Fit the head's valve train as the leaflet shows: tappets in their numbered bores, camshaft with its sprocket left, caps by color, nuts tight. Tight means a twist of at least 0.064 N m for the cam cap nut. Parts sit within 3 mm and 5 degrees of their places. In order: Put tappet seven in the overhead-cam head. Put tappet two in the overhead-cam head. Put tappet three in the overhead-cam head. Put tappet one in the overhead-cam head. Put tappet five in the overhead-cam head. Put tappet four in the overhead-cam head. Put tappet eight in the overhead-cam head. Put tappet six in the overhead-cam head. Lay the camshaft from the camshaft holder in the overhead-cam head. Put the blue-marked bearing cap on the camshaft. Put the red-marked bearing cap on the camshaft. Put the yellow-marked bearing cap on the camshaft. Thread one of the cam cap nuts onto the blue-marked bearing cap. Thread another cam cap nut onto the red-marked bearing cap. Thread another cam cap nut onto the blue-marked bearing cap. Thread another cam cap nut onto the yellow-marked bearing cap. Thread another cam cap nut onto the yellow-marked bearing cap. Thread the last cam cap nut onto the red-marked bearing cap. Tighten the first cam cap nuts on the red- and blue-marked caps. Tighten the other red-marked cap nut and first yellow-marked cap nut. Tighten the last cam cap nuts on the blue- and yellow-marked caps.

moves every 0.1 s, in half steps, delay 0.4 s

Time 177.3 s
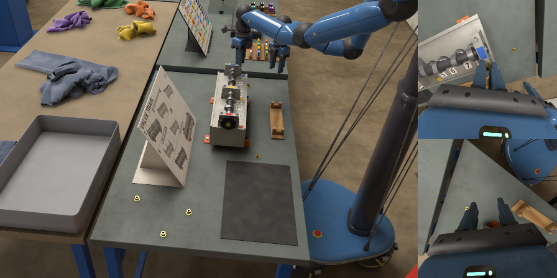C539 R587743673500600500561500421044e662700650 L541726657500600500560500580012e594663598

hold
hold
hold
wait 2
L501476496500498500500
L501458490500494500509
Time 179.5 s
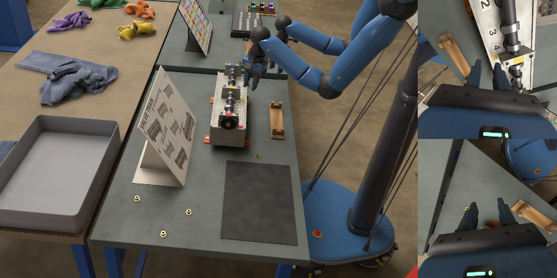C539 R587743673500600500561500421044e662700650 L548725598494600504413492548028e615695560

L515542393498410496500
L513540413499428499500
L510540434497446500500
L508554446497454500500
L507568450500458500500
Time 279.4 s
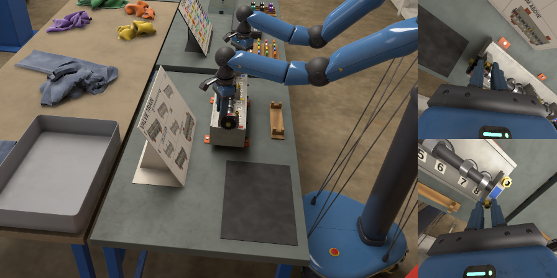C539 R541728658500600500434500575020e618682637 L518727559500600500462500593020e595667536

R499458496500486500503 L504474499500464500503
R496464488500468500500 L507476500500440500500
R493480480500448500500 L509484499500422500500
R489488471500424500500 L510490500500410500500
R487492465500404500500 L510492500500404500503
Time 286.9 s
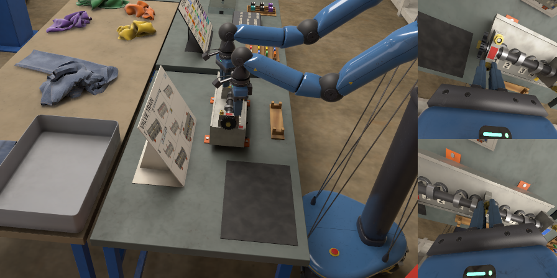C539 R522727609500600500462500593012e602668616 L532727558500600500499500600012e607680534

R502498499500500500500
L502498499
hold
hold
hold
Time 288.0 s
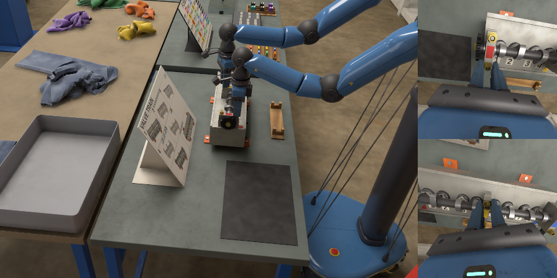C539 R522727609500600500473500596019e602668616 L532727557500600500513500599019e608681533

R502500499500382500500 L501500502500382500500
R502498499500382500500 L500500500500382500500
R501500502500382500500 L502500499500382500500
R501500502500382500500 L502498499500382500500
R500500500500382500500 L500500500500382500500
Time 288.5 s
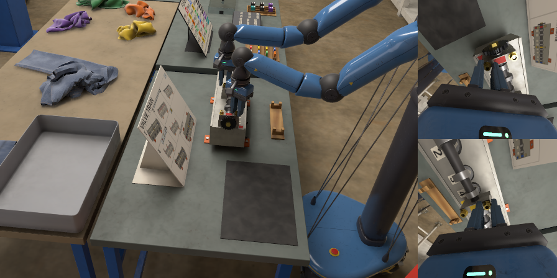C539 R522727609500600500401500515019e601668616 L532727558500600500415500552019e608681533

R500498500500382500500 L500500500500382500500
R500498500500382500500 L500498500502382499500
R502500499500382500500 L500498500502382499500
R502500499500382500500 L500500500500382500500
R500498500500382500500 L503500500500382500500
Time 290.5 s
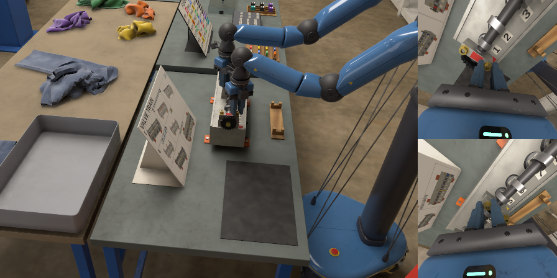C539 R522727609500600500570500571019e602668616 L532727557501600500593499538013e607680533

hold
R502500499500550500500 L500500500500550503500
R502500499500600500500 L500500500501600502500
R502500499500616500500 L500500500500618500500
R500500500500618500500 L500500500500618500500
R500500500500618500500 L500500500500618500500
R500500500498618501500 L500500500500618500500
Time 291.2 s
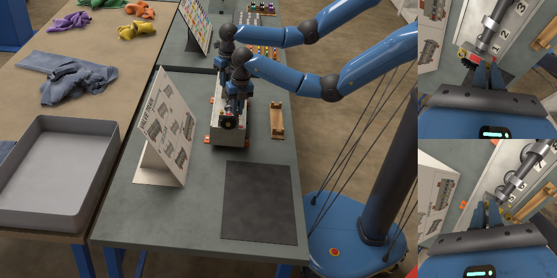C539 R522727609500600500586500551012e602668616 L532727557500600500599500513012e608680533

R500500500500618500500 L500500500500618500500
R500500500500618500500 L500500500500618500500
R500500500500618500500 L502500499500618500500
R500500500500618500500 L502500499500618500500
R500500500500618500500 L502500499500618500500
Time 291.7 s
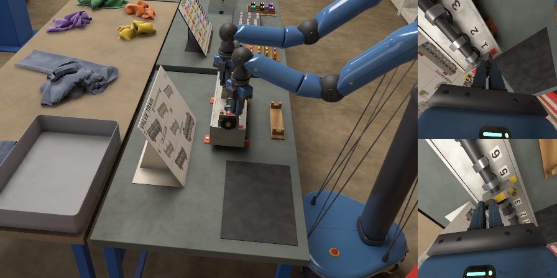C539 R522727609500600500584500445012e602668616 L532727558500600500555500417012e608680533

R500500500500620500500 L502500499500618500500
R500500500500620500500 L502500499500618500500
R500500500500618500500 L502500499500618500500
R498500501500618500500 L502500499498618501500
R498500501500618500500 L502500499498618501500
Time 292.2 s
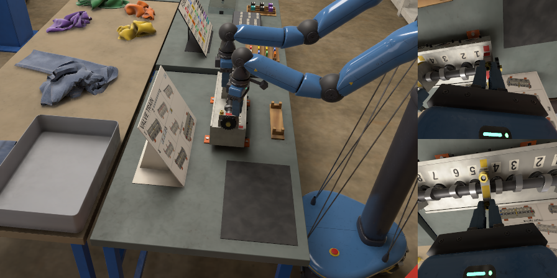C539 R522727609500600500487500401012e602668616 L532727558500600501449500414012e608680533

R500500500501618502500 L502500499500618500500
R500500500503618500500 L502500499499618498500
R500500500500618500500 L502500499498618501500
R500500500500618500500 L502500499500618500500
R501500502500618500500 L500500500500618500500
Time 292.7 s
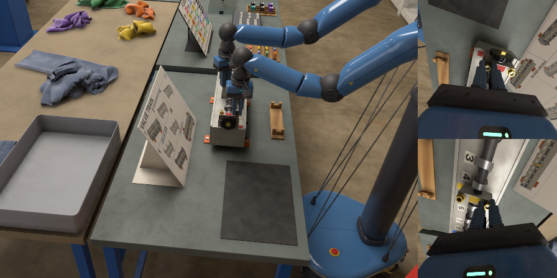C539 R522727608500600500405500469012e602668616 L532727558500600500400500508012e608681533

R501500502500616500500 L500500500500616500500
R500500500500602500500 L500500500500602500500
R500500500500582500514 L500500500500582500514
R500500500500548500507 L500500500500548500507
hold
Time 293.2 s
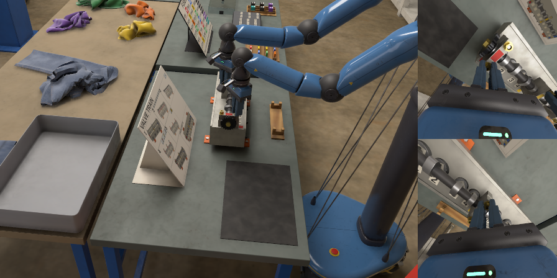C539 R522727609500600500430500572012e602668616 L532727558500600500464500593012e608680533

hold
hold
hold
L502498499
hold
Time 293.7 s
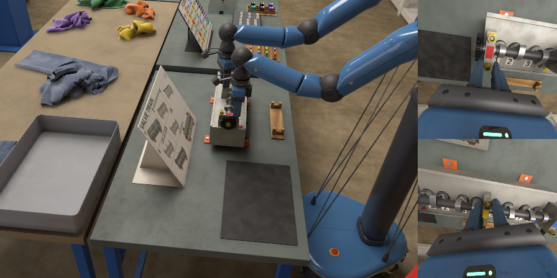C539 R522727609500600500474500596025e602668616 L532727558500600500513500599022e607680533

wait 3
R503500500500450500500 L500500500500452500500
R503500500500400500500 L500500500500402500500
R500498500500384500500 L500498500500384500500
R500498500500382500500 L500498500500382500500
R500500500500382500500 L500500500500382500500
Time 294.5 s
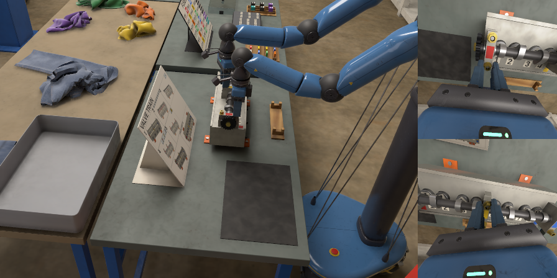C539 R522727609500600500468500595019e602668616 L532727557500600500508500600019e608680533

R500500500500382500500 L500500500500382500500
R500498500500382500500 L503500500500382500500
R502498499500382500500 L503498500500382500500
R502500499500382500500 L500498500499380498500
R500500500500382500500 L500498500500382500500
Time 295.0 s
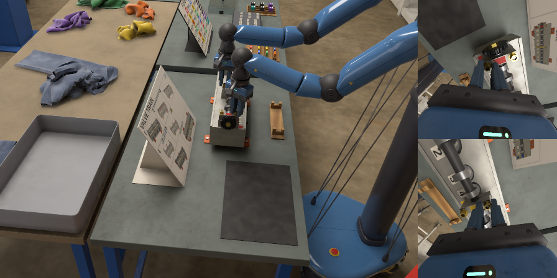C539 R522727609500600500401500515019e602668616 L532727557500600500415500553019e607680533

R500500500500382500500 L500500500500382500500
R500498500500382500500 L500500500500382500500
R503500500500382500500 L500498500500382500500
R501500502500382500500 L502500499500382500500
R500500500500382500500 L502500499500382500500
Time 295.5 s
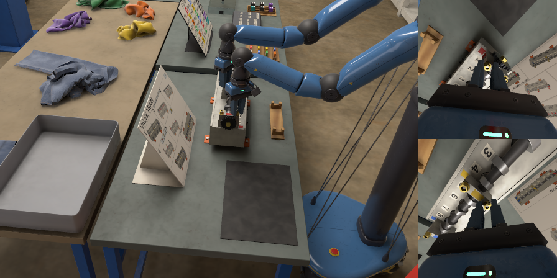C539 R522727609500600500435500424019e602668616 L532727558500600500410500456019e608680533

R500498500500382500500 L500500500500382500500
R502498499500382500500 L500498500500382500500
R500498500500382500500 L500498500500382500500
R500500500500382500500 L501500502500382500500
R500500500500382500500 L501500502500382500500
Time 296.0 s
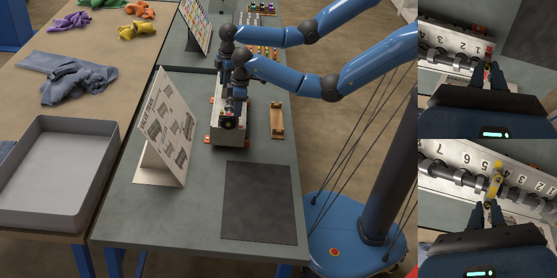C539 R522727609500600500540500408019e602668616 L532727557500600500501500400019e608681533

R502500499500382500500 L500500500501382502500
R502498499500384500500 L500498500501384502500
R500498500500398500500 L502500499500398500500
R500498500500418500488 L502498499500418500488
R501500502500454500500 L500498500500454500500
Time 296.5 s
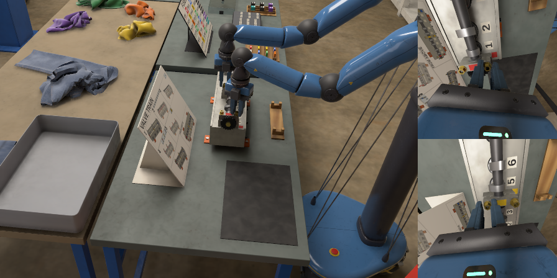C539 R522727609500600500600500508019e602668616 L532727558500600500595500468019e607680534

L500500500
L500500500500498500500
hold
R500500500500500500500
hold
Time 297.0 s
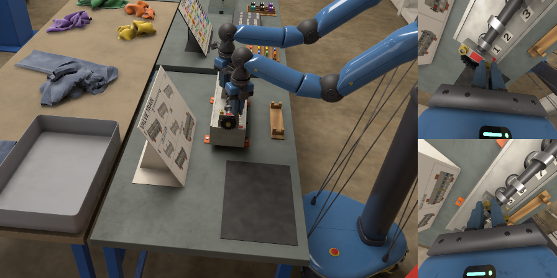C539 R522727609501600500571500571019e601667616 L532727557500600500593500537013e608681533

hold
R500500500500550500500 L500500500500550500500
R500500500500600500500 L500500500500600500500
R500500500500616500500 L500500500500616500500
R500500500500616500500 L500500500500618500500
R500500500500618500500 L500500500500618500500
R500500500500618500500 L501500502500618500500
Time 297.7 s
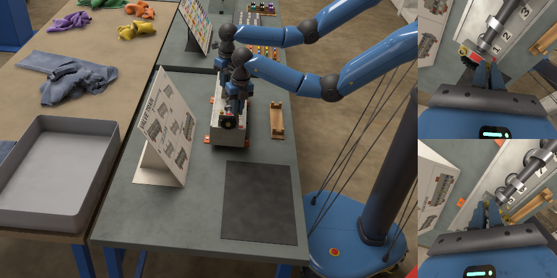C539 R522727609500600500574500568012e601668616 L532727557500600500594500534012e608680533

R500500500500618500500 L501500502500618500500
R500500500500618500500 L503500500500618500500
R500500500500618500500 L502500499500618500500
R500500500500618500500 L502500499499618498500
R500500500500618500500 L502500499499618498500
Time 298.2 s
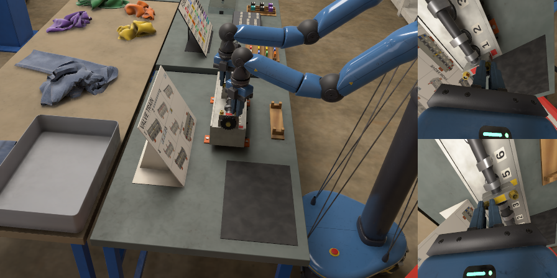C539 R522727609500600500589500455012e602668617 L532727557500600500564500423012e608680533

R500500500502618499500 L502500499500618500500
R500500500500618500500 L502500499500618500500
R500500500500618500500 L502500499500618500500
R500500500500620500500 L502500499500618500500
R500500500500618500500 L502500499499618498500
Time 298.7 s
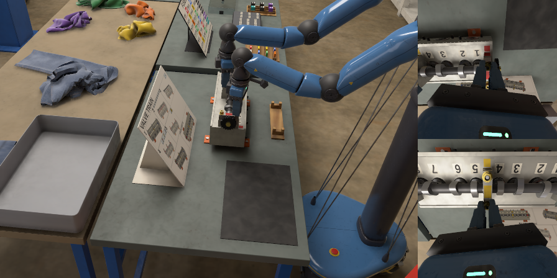C539 R522727609500600500509500400012e602668616 L532727558500600500469500405012e607680533

R500500500500618500500 L502500499498618501500
R500500500500618500500 L502500499500618500500
R500500500500618500500 L502500499500620500500
R500500500500618500500 L500500497500618500500
R500500500500618500500 L499500498498618501500
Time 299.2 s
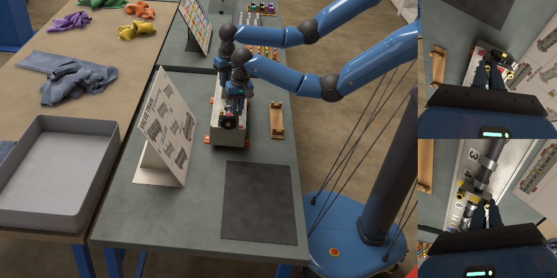C539 R522727609500600500414500449012e602668616 L532727558500600501401500486012e607680533

R500500500500616500500 L499500498498616501500
R500500500502602499500 L500500500500602500500
R500500500502582499514 L500500500500582500515
R500500500500548500507 L500500500500548500507
hold
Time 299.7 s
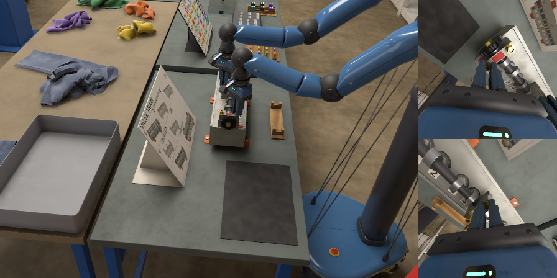C539 R522727609500600500423500564012e602668616 L532727558500600500454500589012e608680533

hold
hold
hold
hold
hold
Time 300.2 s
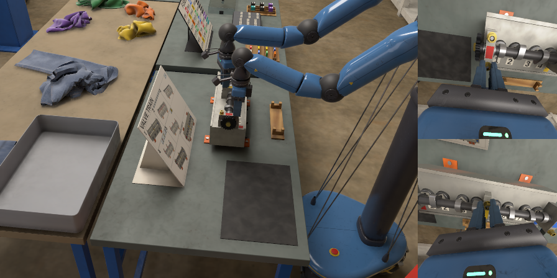C539 R522727609500600500473500596022e601668616 L532727558500600500514500599013e608680533

R502498499500452500500 L500498500500450500500
R502500499500402500500 L500500500500402500500
R500500500500384500500 L502500499500384500500
R501500502500382500500 L502500499500382500500
R500498500500382500500 L500498500500382500500
R500500500500382500500 L500498500500382500500
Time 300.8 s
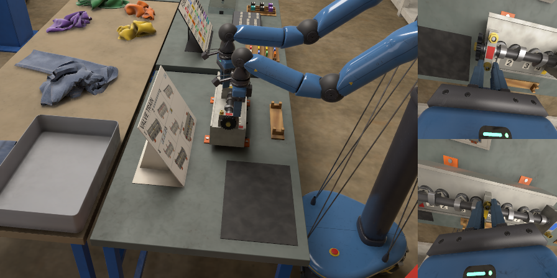C539 R522727609500600500460500591019e601668616 L532727558500600500498500600019e608680533

R500498500500382500500 L500500500500384500500
R503498500500382500500 L500500500500384500500
R502500499500384500500 L502500499500382500500
R500500500500384500500 L503498500500382500500
R500498500500382500500 L501500502500382500500
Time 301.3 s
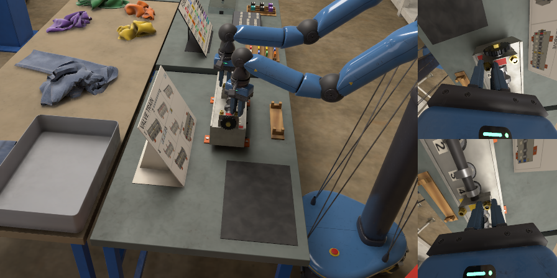C539 R522727609500600500400500504019e601668616 L532727558500600500410500543019e608680533

R500500500500382500500 L500500500500382500500
R500500500499384498500 L500498500500384500500
R500498500500382500500 L500498500500384500500
R501498502500382500500 L500500500500382500500
R503500500500382500500 L500500500500382500500
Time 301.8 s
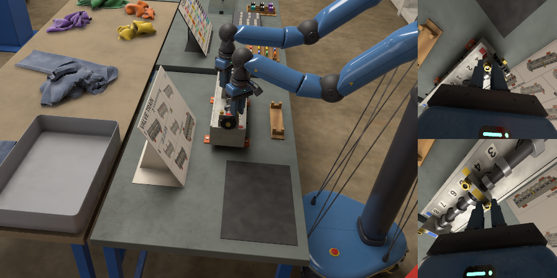C539 R522727609500600500452500412019e602668616 L532727558500600500422500438019e608681533

R502500499500384500500 L500498500500384500500
R502500499500388500500 L502498499500388500500
R500500500500412500500 L502500499501412502500
R500500500500442500488 L500500500501442502488
R500498500500470500500 L500500500500470500500
